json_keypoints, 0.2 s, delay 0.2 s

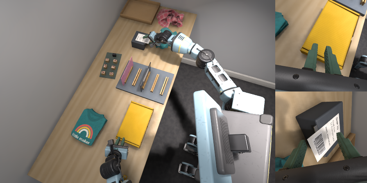R 734 -658 90, 72 -21 -66, 68 0 74, 65. L 605 126 180, 16 -67 -72, -97 -24 1, 16. Base. Camera 431 178 1126, 19 -35 -92, -93 -36 -5
{"right": {"points": [647.1, -632.8, 169.6, 705.0, -657.6, 59.0, 762.3, -657.7, 121.6]}, "left": {"points": [586.2, 206.2, 267.3, 587.9, 121.4, 180.5, 622.9, 130.1, 180.2]}, "base": [0.0, 0.0, 0.000]}

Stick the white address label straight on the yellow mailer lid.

{"right": {"points": [646.4, -632.3, 169.7, 717.5, -657.6, 73.4, 749.6, -657.5, 108.9]}, "left": {"points": [586.3, 206.2, 267.2, 587.9, 121.5, 180.4, 622.9, 130.1, 180.1]}, "base": [0.1, -0.1, 0.000]}
